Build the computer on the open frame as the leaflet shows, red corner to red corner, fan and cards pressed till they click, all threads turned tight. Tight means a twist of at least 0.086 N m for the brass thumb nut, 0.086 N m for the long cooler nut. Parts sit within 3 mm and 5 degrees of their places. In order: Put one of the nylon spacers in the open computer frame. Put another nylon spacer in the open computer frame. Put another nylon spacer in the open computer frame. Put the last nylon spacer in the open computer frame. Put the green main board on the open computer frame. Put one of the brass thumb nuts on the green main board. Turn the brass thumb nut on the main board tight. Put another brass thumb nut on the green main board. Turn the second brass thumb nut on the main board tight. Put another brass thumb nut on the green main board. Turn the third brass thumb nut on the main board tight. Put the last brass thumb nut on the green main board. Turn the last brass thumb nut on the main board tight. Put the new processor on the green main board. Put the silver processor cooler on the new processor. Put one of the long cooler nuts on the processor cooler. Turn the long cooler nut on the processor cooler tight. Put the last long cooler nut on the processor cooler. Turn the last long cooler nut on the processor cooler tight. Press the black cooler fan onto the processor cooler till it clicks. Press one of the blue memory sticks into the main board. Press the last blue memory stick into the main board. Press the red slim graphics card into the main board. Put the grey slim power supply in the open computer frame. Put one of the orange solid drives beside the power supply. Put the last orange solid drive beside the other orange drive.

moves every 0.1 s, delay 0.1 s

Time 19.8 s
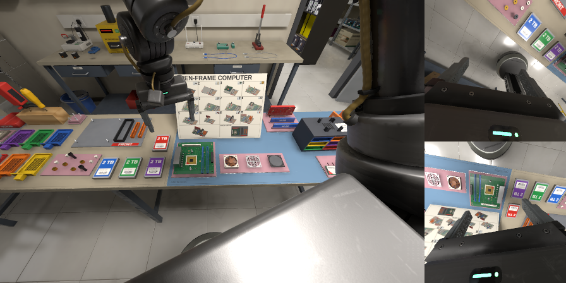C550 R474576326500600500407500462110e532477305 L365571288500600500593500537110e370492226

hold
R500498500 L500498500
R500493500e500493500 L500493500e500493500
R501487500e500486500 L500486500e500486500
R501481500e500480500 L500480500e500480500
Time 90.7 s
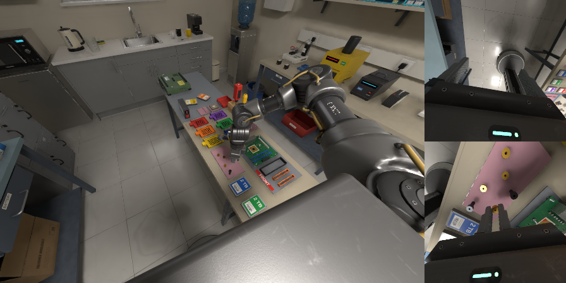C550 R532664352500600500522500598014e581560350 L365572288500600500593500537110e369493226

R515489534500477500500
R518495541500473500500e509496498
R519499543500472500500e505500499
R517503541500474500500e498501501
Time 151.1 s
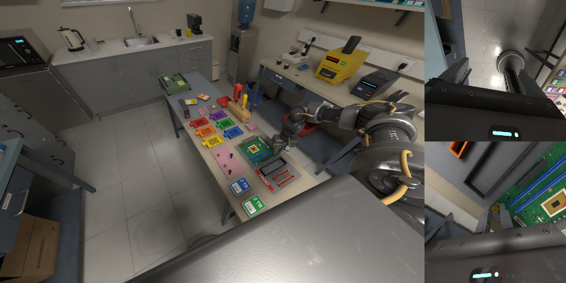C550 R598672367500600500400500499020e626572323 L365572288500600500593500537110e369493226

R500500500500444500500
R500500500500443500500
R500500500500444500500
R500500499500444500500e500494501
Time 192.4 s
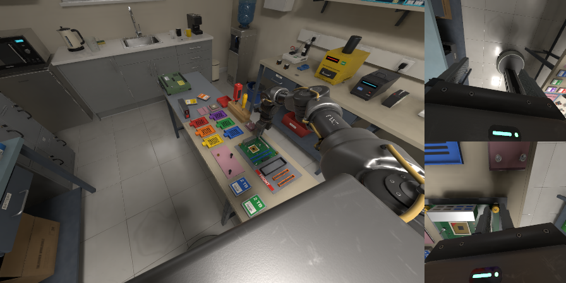C550 R580671401500600500569500572021e586573347 L365572288500600500593500537110e369493226

R500500500500491500500
R500500500500532500500
R500500499500552500500
R500500500500556500500
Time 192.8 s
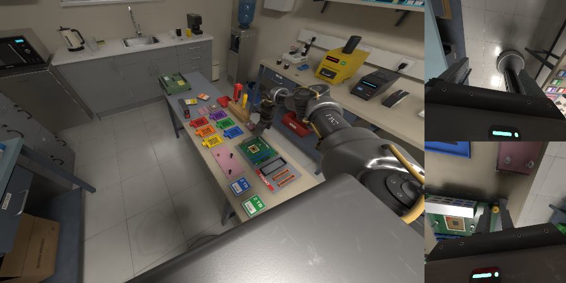C550 R580671401500600500572500570021e586573347 L365572288500600500593500537110e369493226

R501500500500557500500
R500500499500557500500
R500500499500556500500
R500500499500555500495
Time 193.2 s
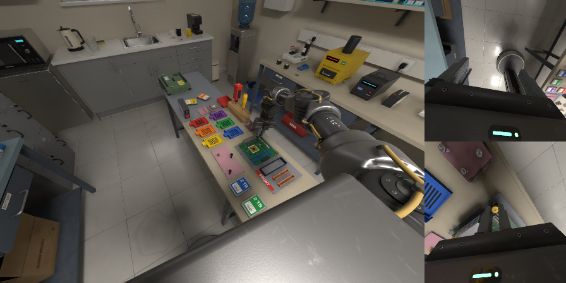C550 R580671401500600500600500494014e586576346 L365572288500600500593500537110e369493226

R500500499500557500500
R500500500500557500500
R499500500500556500500
R499500500500556500500
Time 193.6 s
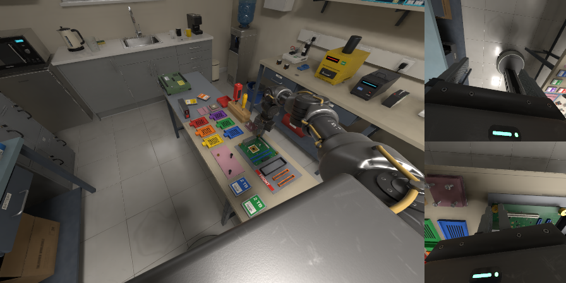C550 R580671401500600500562500422014e586579345 L365572288500600500593500537110e369493226

R499500500500556500500
R499500500500556500500
R499500500500556500500
R499500500500557501500
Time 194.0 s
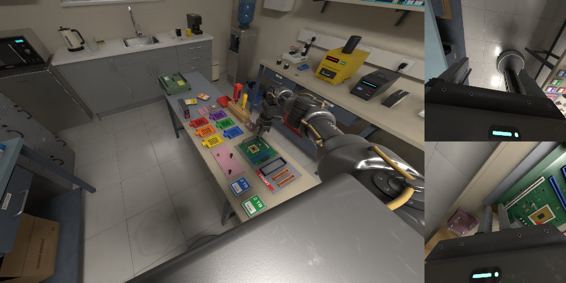C550 R580671401501600500484500401014e585581345 L365572288500600500593500537110e369493226

R499500500500555501500
R499500500500556500500
R499500500500557500500
R500500501500556500500
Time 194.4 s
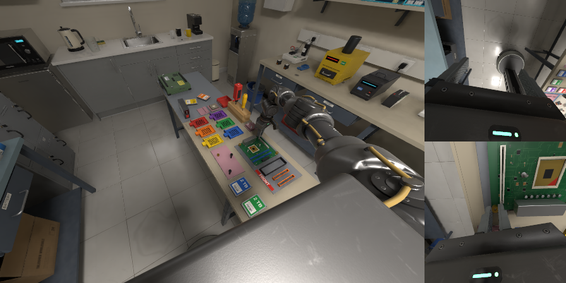C550 R580671401500600500416500446014e584583345 L365572288500600500593500537110e369493226

R500500501501555500500
R500500501501555500500
R500500501501556500500
R500500501500556500500
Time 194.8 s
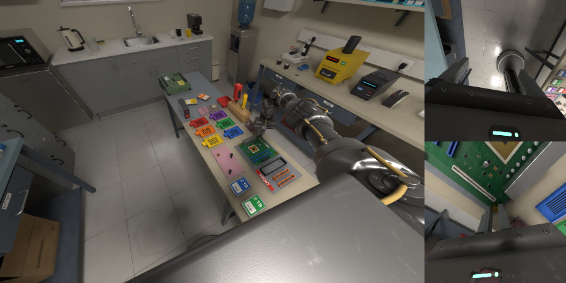C550 R580671401500600500403500525014e585585344 L365572288500600500593500537110e369493226

R500500501500556500500
R500500501501557500500
R500500501501556500500
R500499500501553500500
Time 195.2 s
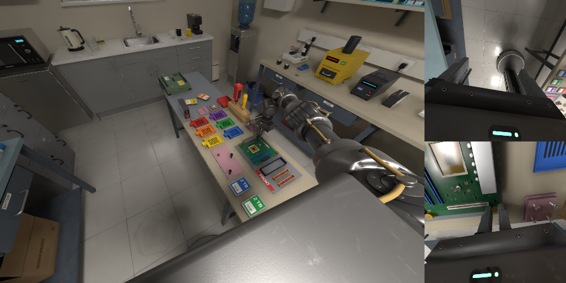C550 R580671401500600500454501589014e585586344 L365572288500600500593500537110e369493226

R500499500500533500500
hold
hold
R500499500501500500500
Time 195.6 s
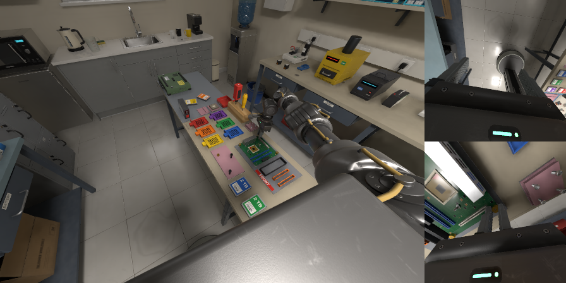C550 R580671401500600499492501600014e585587343 L365572288500600500593500537110e369493226

hold
hold
R500499500500478500510
R500499500500456500507
